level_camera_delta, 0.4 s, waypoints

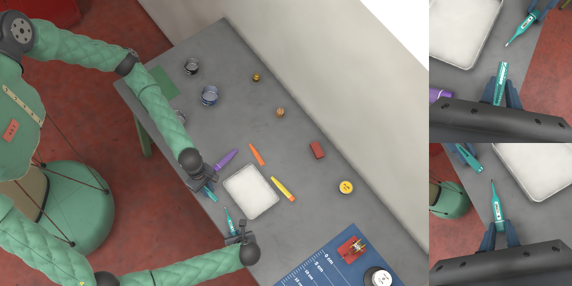R 158 1932 377, -15 86 48, 96 1 30, 20. L 58 1930 544, 34 88 -32, -69 0 -72, 21. Camera 1949, 4 93 36, 100 -4 0

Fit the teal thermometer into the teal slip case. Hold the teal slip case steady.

R526461505502488500480 L529460498500512500479
